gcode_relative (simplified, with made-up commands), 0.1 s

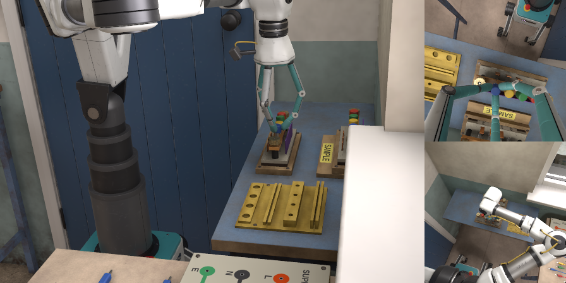R 492 -162 92, 1 0 -100, 26 97 0, 13, tips 0 -12 199, 11 7 199, -12 7 199. Base. Camera 668 -1287 569, -25 88 -41, 97 25 -7

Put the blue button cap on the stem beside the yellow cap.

G91 G1 X0.0 Y0.0 Z0.0 A0.0 B0.0 C0.0 S12.1
